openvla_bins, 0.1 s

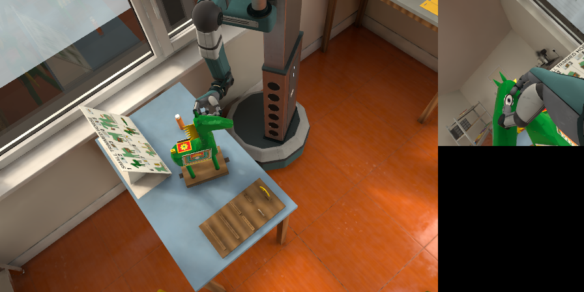R -37 -106 1245, 23 80 -56, -97 14 -21, 18, tips 17 21 107, 18 63 108, 6 44 68. Base. Camera 2108, -14 -46 -88

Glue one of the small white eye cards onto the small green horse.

128 128 128 128 128 128 38 128 128 128 128 128 128 128 128 128 128 128 128
